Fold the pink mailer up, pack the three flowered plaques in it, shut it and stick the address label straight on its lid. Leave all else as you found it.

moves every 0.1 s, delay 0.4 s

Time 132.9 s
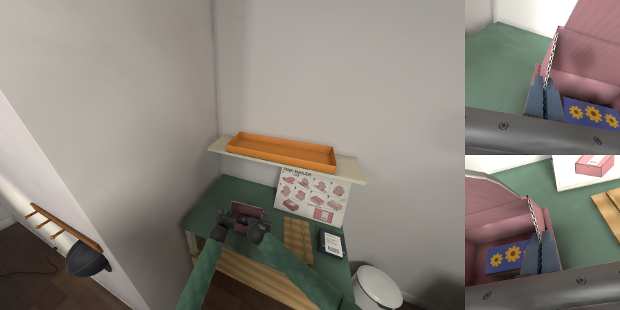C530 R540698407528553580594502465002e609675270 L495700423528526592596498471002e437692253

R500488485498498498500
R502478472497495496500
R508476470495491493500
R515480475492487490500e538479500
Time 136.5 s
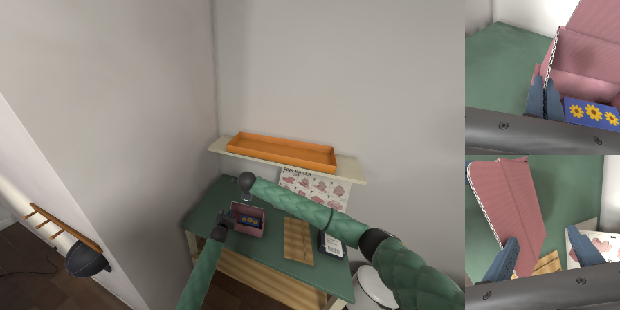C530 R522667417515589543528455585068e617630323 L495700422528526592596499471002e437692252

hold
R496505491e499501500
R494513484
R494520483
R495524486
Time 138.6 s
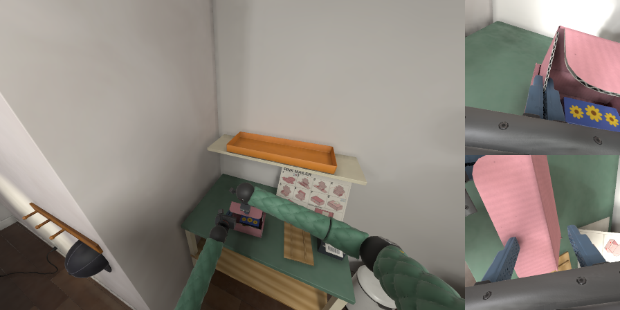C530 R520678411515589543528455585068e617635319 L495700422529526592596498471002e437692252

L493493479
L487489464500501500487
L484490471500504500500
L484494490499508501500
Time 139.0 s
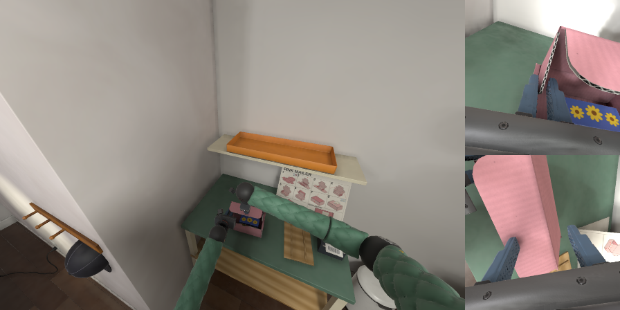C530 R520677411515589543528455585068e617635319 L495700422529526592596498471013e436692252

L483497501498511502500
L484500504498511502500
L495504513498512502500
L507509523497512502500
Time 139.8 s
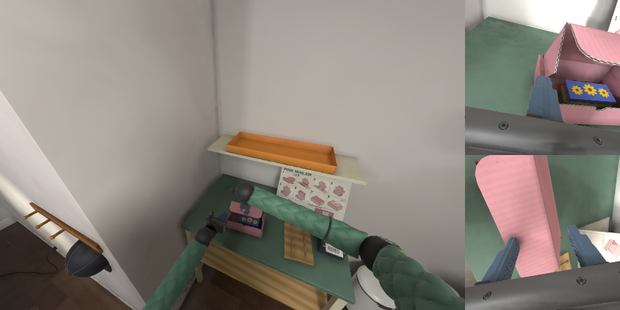C530 R520677411515589543528455585068e618635319 L487698415543530585589500455000e403687257

L501499498500501500500
L500497498
hold
hold
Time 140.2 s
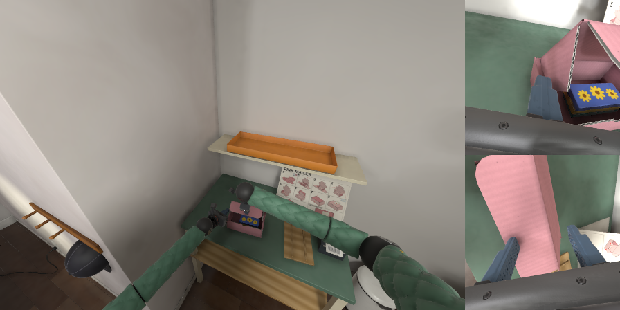C530 R520678411515589543528455585068e618635318 L490702425554534577582500443000e390677278

hold
L502499500
hold
L502498499
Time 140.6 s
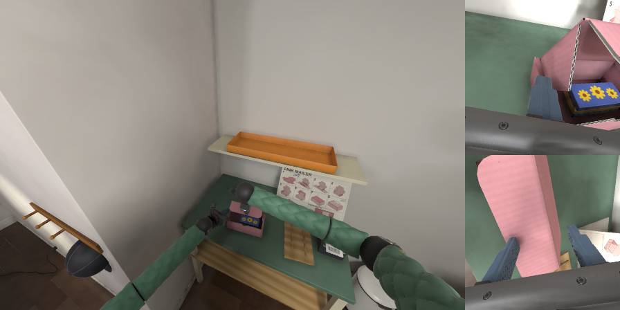C530 R520677411515589543528455585068e618635319 L491702425555534577581500442000e389677279

hold
L501498499
hold
L501501499
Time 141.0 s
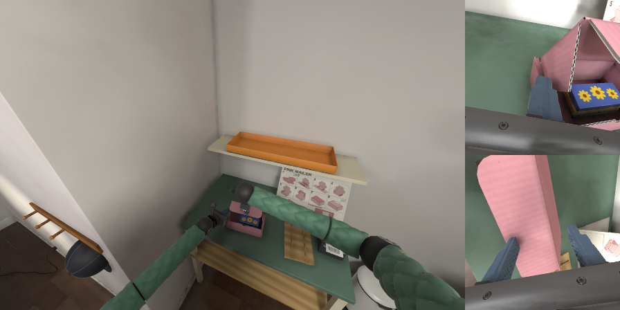C530 R520677411515589543528455585068e618635319 L491702425555534577581500442000e389677279

R501499499 L501505499
L501510499
L501513499
R500503500 L501510499
R500510502
R500515505 L501506498
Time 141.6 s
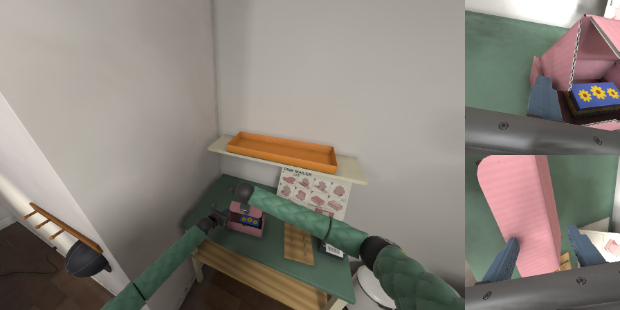C530 R520677411515589543528455585068e618635319 L491704425555534577581500442000e390677279

R501516507
R502513506500499500488
R502511503
R501509500503500500476
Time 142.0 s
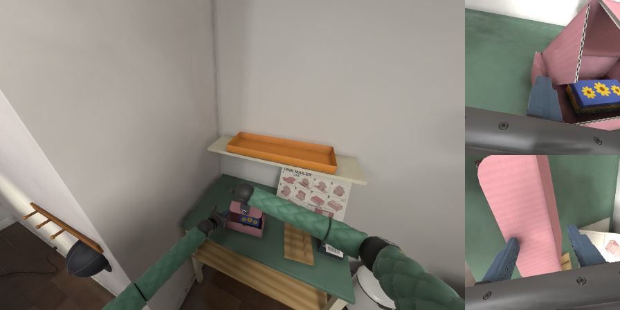C530 R520679412515589543528455585068e617636319 L491706426555533577582500442000e390677280

R500509498506501498500
R500512497510500497495e499504497
R500517495513500496500
R500520493516500495500
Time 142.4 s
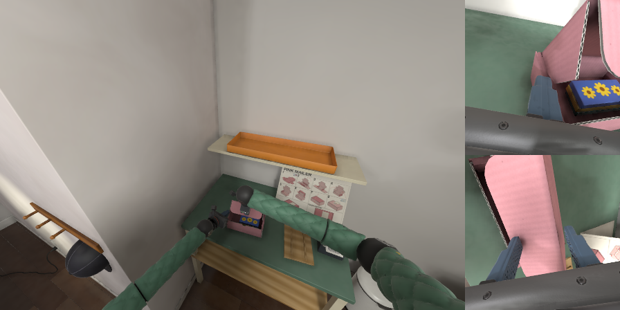C530 R520685414514589542528455585056e616637319 L491706426555533577582500442000e390677279

R499521493518500494500
R499520493518500494500
R498520492516500495500
R498515490508500497504
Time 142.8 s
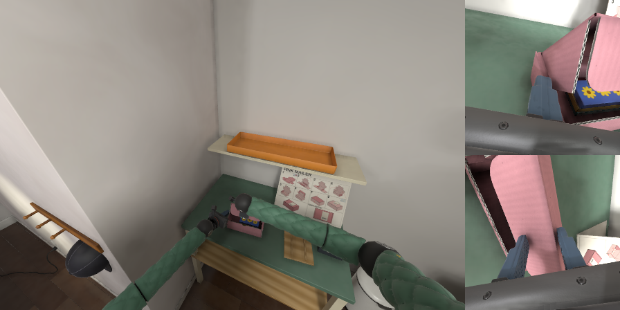C530 R520691413519581556526441577041e617641315 L491707426555533577582500442000e390677280

R496507486497500501500
R496503484491500503510 L497498497496498503530
R497507486490500503500 L490486495491495505500
R497511489490500504500 L485477495487493507500
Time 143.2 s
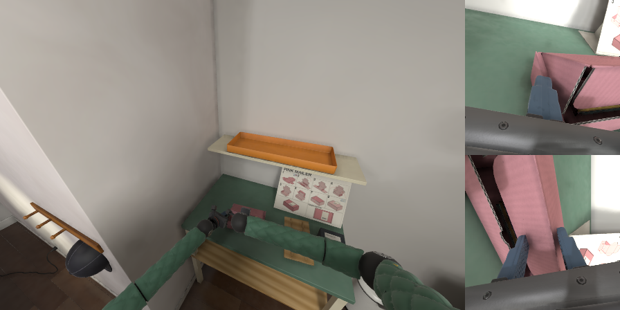C530 R519699410524566572521425562041e616645311 L491707427555533577582500442000e390677280

R497514490488500504500 L485474498487492507500
R498516491489500504500e495501503 L488480502487492507500
R499518494 L491486504487492507500
R501516497 L493490505487492507500
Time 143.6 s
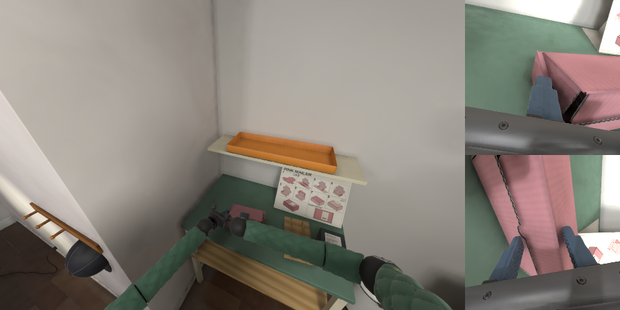C530 R517702404522572566522430568055e615647309 L489705425551539577583499445002e391678277

R501512498 L495490505486492507500
R500505499 L495491506487492507500
L495491507487492507500
L496492505490493505500
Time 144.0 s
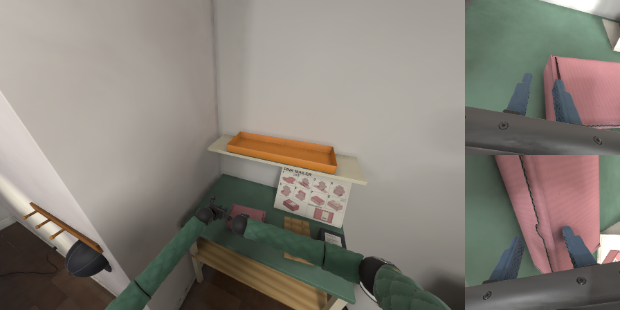C530 R516709402518581556525441577055e615648309 L484697426538557573589498455030e395679280

L497494502495496503500
L499499499
R500499499
hold
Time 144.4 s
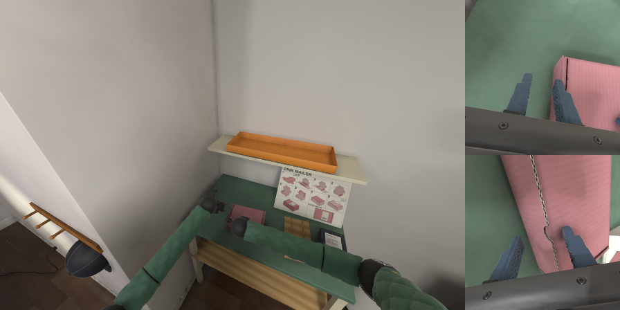C530 R516712401518581556525441577055e614649308 L481694429524573564594499465030e401677289

hold
hold
R501500500
R502500500 L500498498
hold
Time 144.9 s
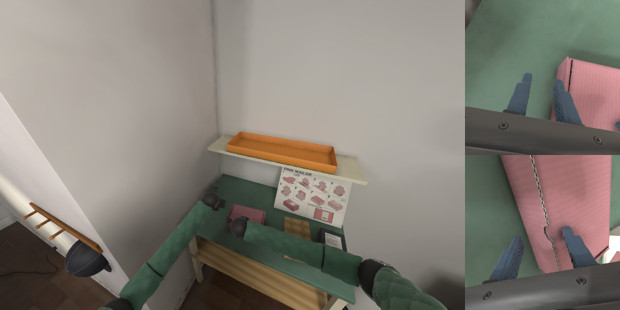C530 R516712401518581556525441577055e614649307 L481693429520576561595500469030e403676291

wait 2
R502478495 L501499502493500502500
R506459490500500499475 L502499505486500504500
R520458483504501498500 L504497507483500506500
R534474477509501497500e533489485 L503499505483500506500
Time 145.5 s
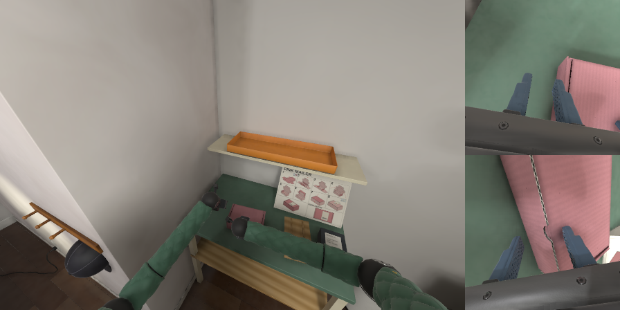C530 R517712401518581556525441577055e614649307 L480693429520576561595500469030e402676291

R544486472511501496500 L503497505483500506500
R547493472512502496500 L503497505483500506500
R548497471512502495500 L503498505483500506500
R548497473511501495500e537490469 L501498506483500505500
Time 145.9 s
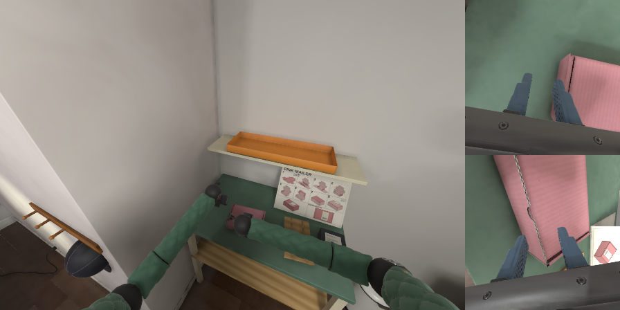C530 R522700396520578559525438574032e620646306 L482693431515588546595500469030e406672299

R548498473511501495500e536488469 L501498506483500505500
R546499474511502496500e533488469 L501498505484500505500
R547499473512502496500e532488467 L501499503490500504500
R546499474512501495500e529487468
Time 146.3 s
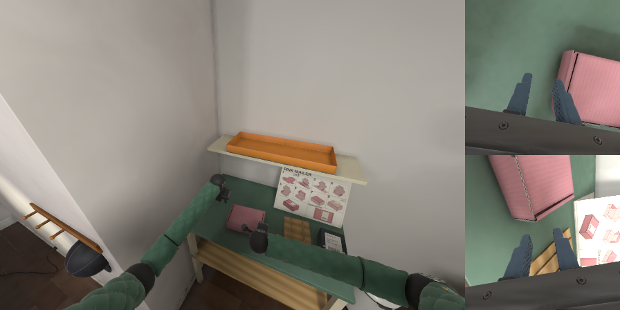C530 R541697385526566570522425562030e637643294 L482693434507597523595500469030e413666313

R549502475511501495500e528485468
R549503478510502496500e526484471
R550505480509502496500e524484472
R549506482509501496500e521484473
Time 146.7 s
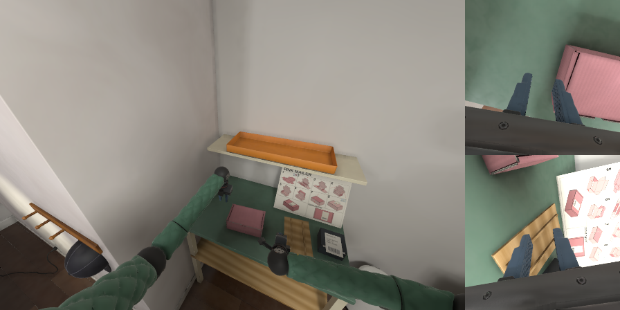C530 R561697374531552579518415549030e651637279 L483693436501600505595500469030e420658323

R550507483509501496500e519484474
R551507481510501496500e518483475
R549506481510501496500e515485478
R550506481509502496500e514485479
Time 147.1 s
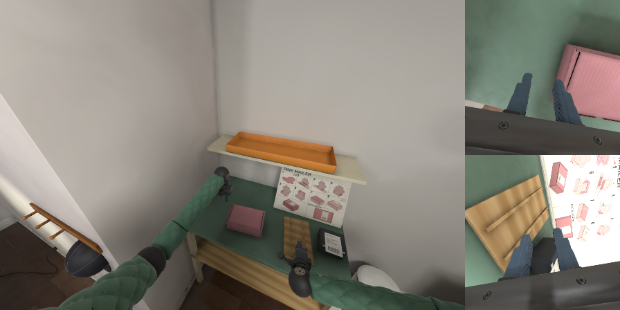C530 R582699366535539585514408536030e664630266 L482693437501600505595500469030e420658324

R548506482509501497500e511487481
R545506483509501497500e509489484
R530503488506501498500
R510500495
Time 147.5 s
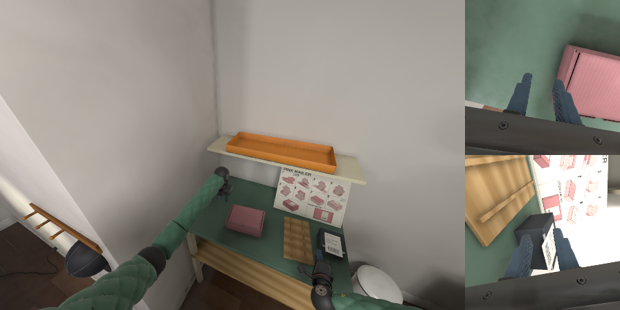C530 R603703358538524589509403523030e672622254 L482693437501600505595500469030e420658324

hold
hold
hold
hold
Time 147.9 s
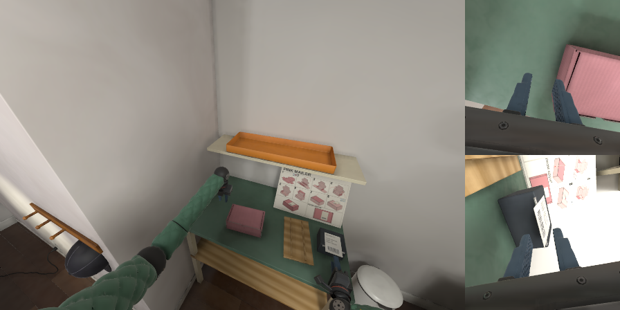C530 R618705353540514591506401513030e676617247 L482693437501600505595501469030e419658325

L498498498
R498498499
L498498499
hold
R499498499
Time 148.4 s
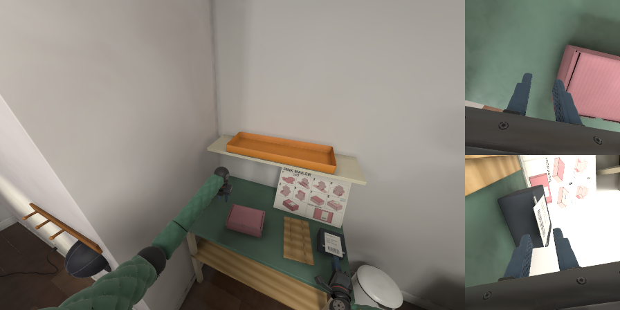C530 R619705353540514590506401513030e676617247 L482693437501600505595500469030e420658324

hold
R502500505
R507504516
R510505522
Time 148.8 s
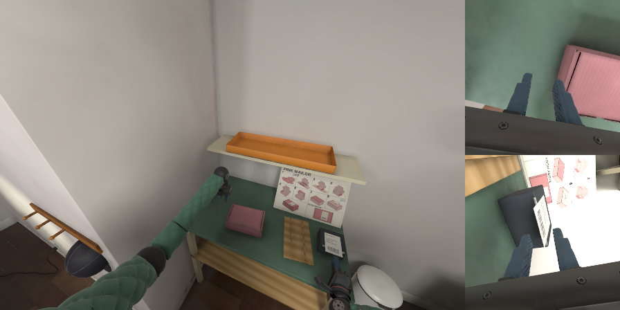C530 R618705353540514590506401513030e676617247 L482693437501600505595500469030e419658324

R509503519
R507501516
R506500514
R504500511
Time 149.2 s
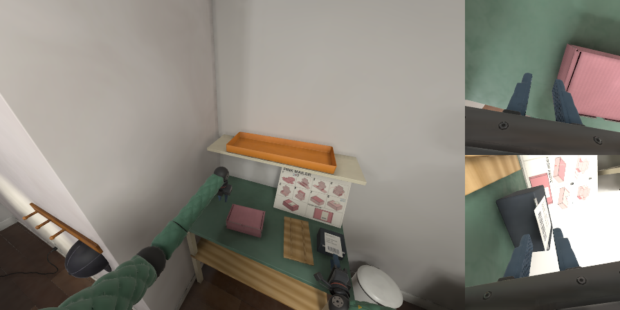C530 R620706357540514590506401513030e675618248 L482693437501600505595501469030e419658324

hold
hold
hold
R499498499500500499470
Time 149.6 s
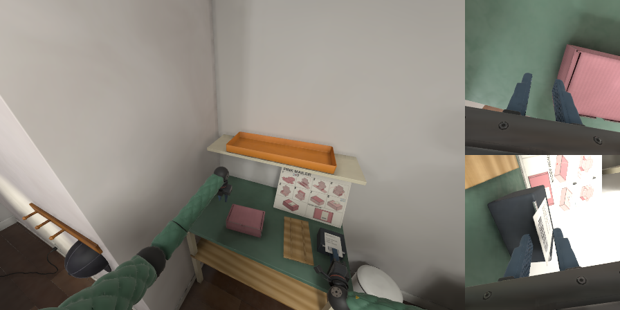C530 R624708364540514590506401513030e674619250 L482693437501600505595501469030e419658324

hold
hold
hold
hold
hold
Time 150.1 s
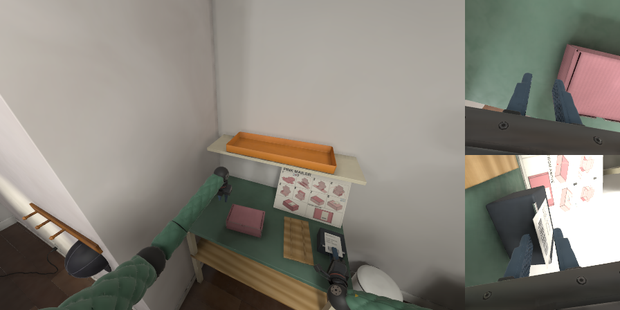C530 R624708365540514590505401513028e674619250 L482693437501600505595501469030e419658324

hold
hold
R499492498
R498483497e505490502
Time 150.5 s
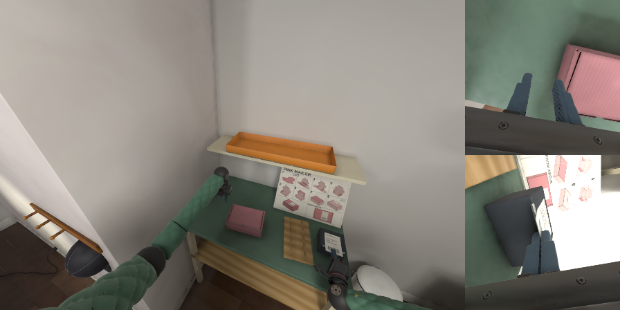C530 R624707365540513591505401512000e674619251 L482693437501600505595500469030e419658325

R497474495
R496470494
R496466494
R492465496
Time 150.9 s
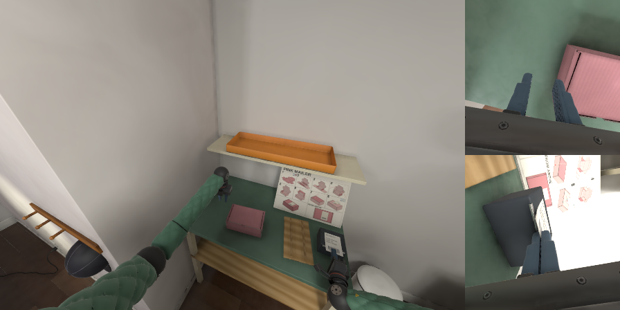C530 R624706365540514590505401513000e674619250 L482693437501600505595501469030e419658324

R479471504500499500500
R464481512e491511519 L499499499
R454491519500498500500e484522528
R451497522499498500500e479528530
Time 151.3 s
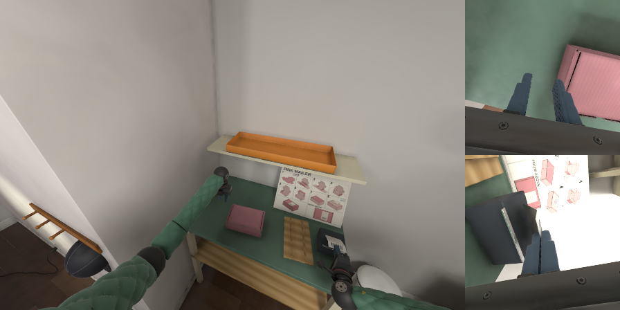C530 R623693363540514590505401513000e678612248 L482693437501600505595500469030e419658324

R449500523e476531531
R448499522499499501500e473530532
R450500521499498501500e472528532
R450500521e471527532
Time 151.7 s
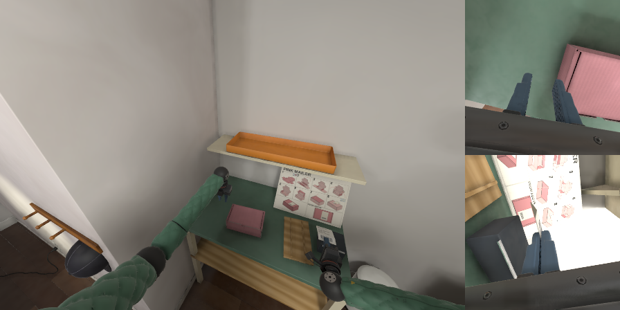C530 R608687369538515591505401514000e676614254 L482693437501600505595500469030e419658324

R449500523500498500500e468527533
R450500523499498500500e468524532
R450500522499498500500e466523532
R449500522499498500500e464522532
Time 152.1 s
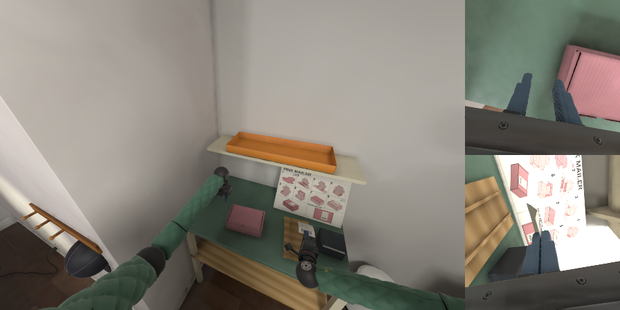C530 R587688379537517592506401516000e666626265 L482693436501600505595501469030e419658324

R450500522499498501500e463520531
R450500522e461518531
R450500522499498500500e460517531
R449500522499498500500e458516531
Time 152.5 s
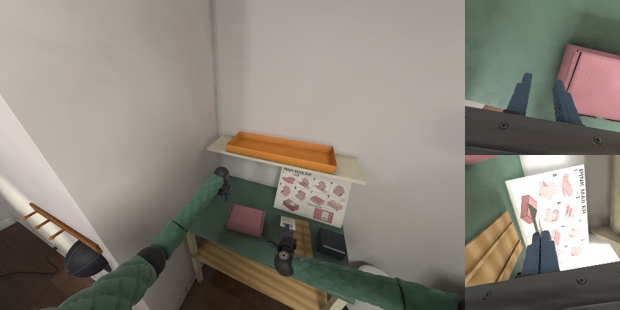C530 R567688388534518592506402517000e653636278 L482693436501600505595501469030e420658324

R449500522499498500500e457515530
R449500522e456512528
R450500522499498501500e455511527
R453499521e457509525
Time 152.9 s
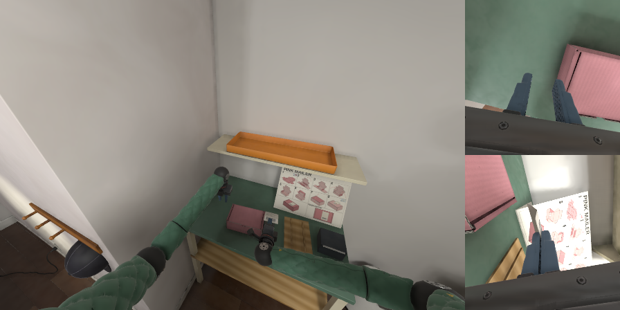C530 R547689398532519593506402518000e639644290 L482693436501600505595501469030e420658323

R470499512
R488499503
hold
R501498498500499500500
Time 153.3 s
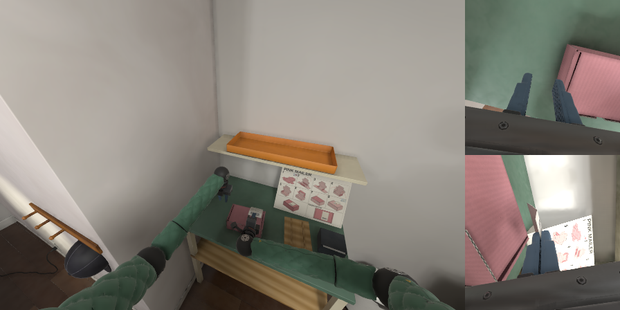C530 R526690408530521593506402520000e622649300 L482693436501600505595500469030e420658323

hold
R500500500 L503499499
R498509501 L516500496499500500500
R497517501500501500500 L532501493
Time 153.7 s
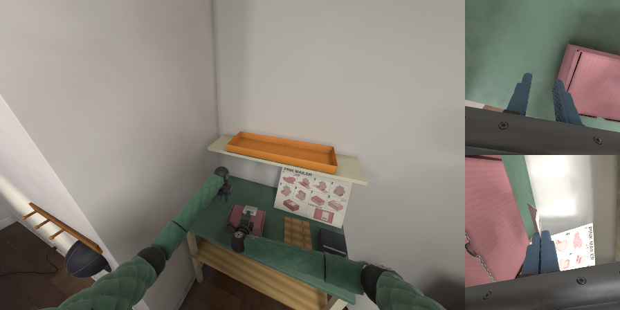C530 R521690410529521593506402520000e615651304 L483693436501600505595500469030e420658323

R498518499 L541502491
R499515498 L543502491
R499513496e492503501 L542501491500499500500
R498514494e492503501 L542501491
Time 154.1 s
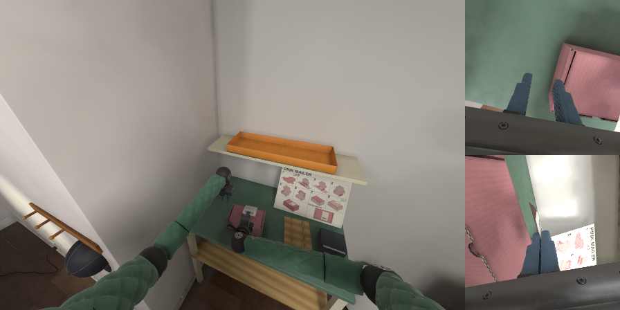C530 R521693411529521593506402520000e615651304 L487693435501600504595500469030e422658324

R498514494 L541502491
R498514495 L541503491499500500500
R498508496 L539505491
L535509492
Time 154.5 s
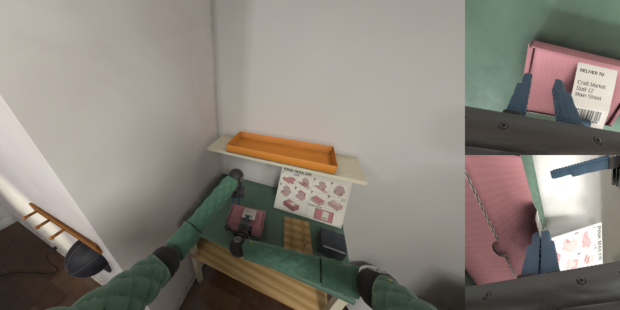C530 R520700410530521593506402520000e611654303 L505695432501600504595500469030e433659324

L523515494
L511519497
L502522498
R499498499500500500513 L499521499
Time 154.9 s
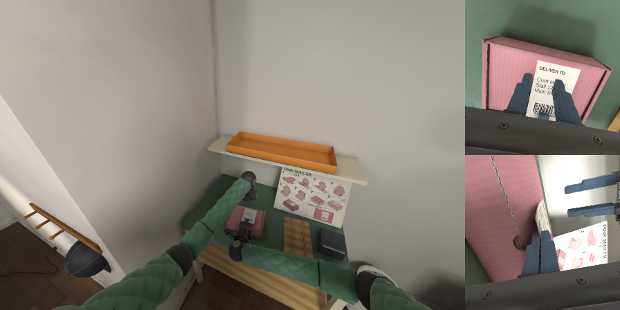C530 R519705408530521593507402520000e610656301 L523698428501600503595500470030e448658325

R499496499 L498512499
R499494499 L499503499
R499495499
R499497497
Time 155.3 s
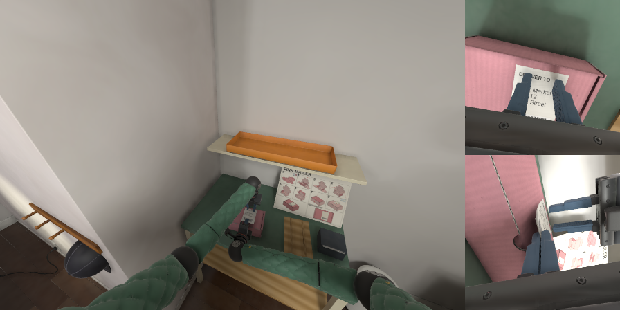C530 R519705408530521593507402520000e609656302 L526706427501600503595500470030e450658324

R496497489
R493497481
R492497476e499504496
R493500476500500499487e499504496
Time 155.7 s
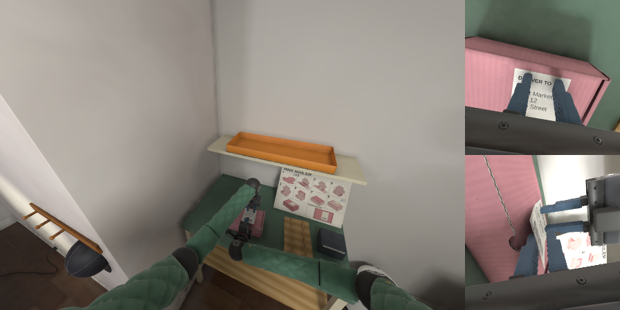C530 R519704409530521593507402520013e610656302 L526708428501600503595500470030e451659323

R495517481e494508494
R498534486e489511492
R502528499
R504514509 L498501497
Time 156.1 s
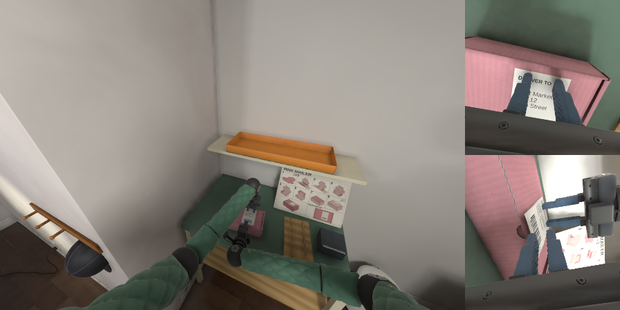C530 R517703400530521593506402520013e611657299 L526708428501600503595500470030e451659324

R502503509 L496502489
L492502478
L490502471
R499497500 L489502470
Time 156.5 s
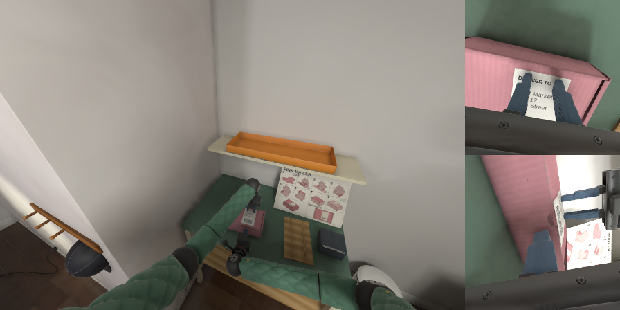C530 R517713398530521593506402520000e609660297 L526708428501600503595500470030e451659324

L491503472
L491502472
L491502471
L492502474
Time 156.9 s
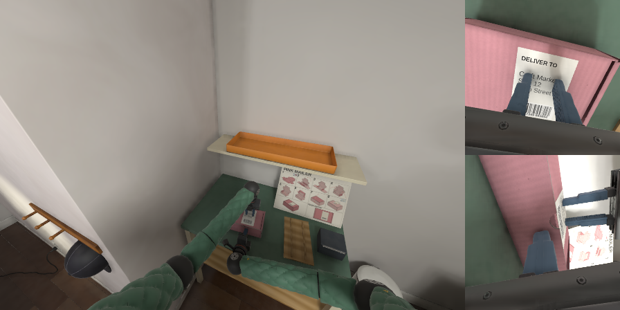C530 R518714400530521593506402520000e608660297 L523708418501600504595500470030e445665316

L493501482
hold
hold
hold
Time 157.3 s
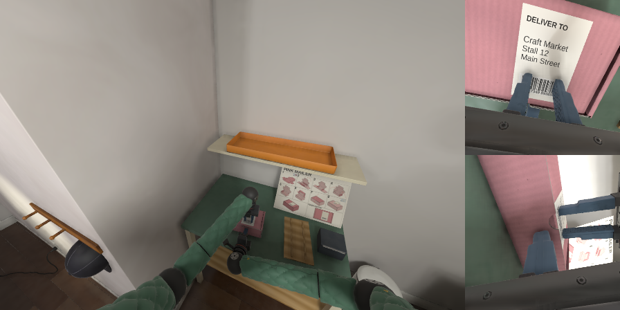C530 R518714400530521593506402520000e608660298 L521709409501600504595500470030e441670311

R499496481499500501540 L496485499e498495509
R501491464498500501540 L492470500500500500540
R511484460495500503540 L484463503503499499500
R523477468493501505540e534489486 L475468503506499498500
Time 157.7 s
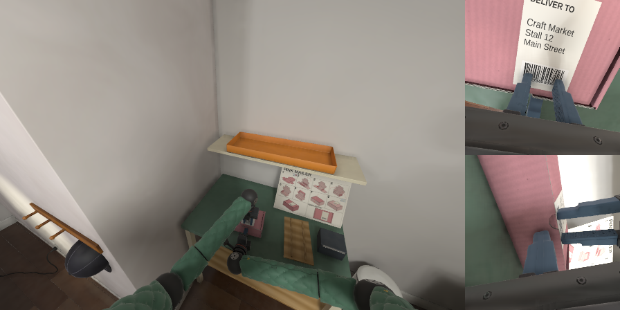C530 R518714400530521593506402520000e608660298 L520709406501600503595500470030e439672308

R532474474492501505530e540483488 L467474504507500498500
R533474477491501505500e540482487 L465479506508500498500
R533474479491501506500e539481485 L464482507508500498500
R534474479491501506500e538479485 L462482507507500497500
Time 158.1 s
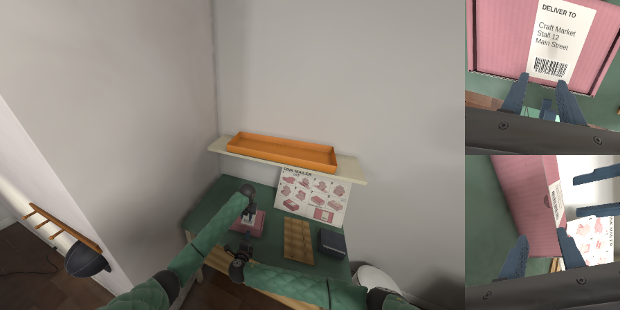C530 R521710387529527592509404525051e614660292 L515698407502600506596500470049e435671309

R533474479492501505500e537478485 L464481506507500497500
R532475479492501505500e534477485 L466482505507500498500
R519484487495501503500 L479488503
R507494495
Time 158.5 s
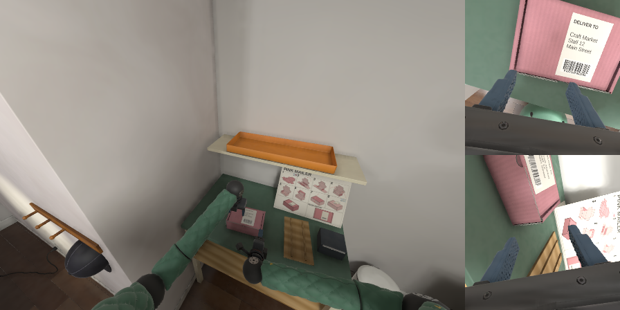C530 R535699378527541587518409537070e632653286 L501690410505598517595500470070e422672307

hold
hold
L499499499
hold
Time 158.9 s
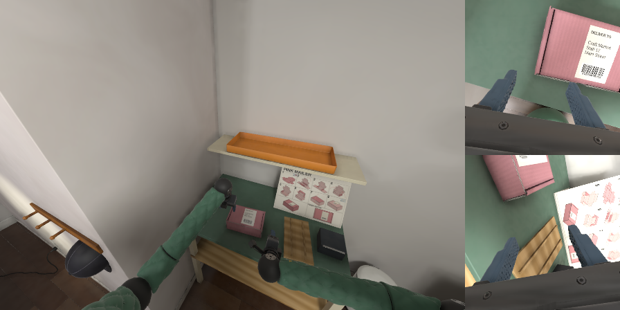C530 R545691372525550583523414545070e646645280 L490684412507597524595500470070e412671305

hold
hold
hold
hold
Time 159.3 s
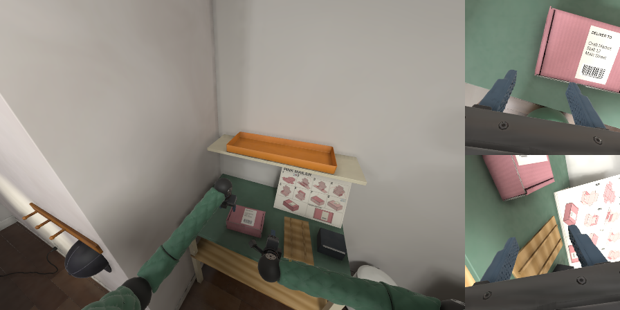C530 R545692372526550583523414545070e646645279 L490684412507597524595500470070e412671304

hold
hold
hold
hold
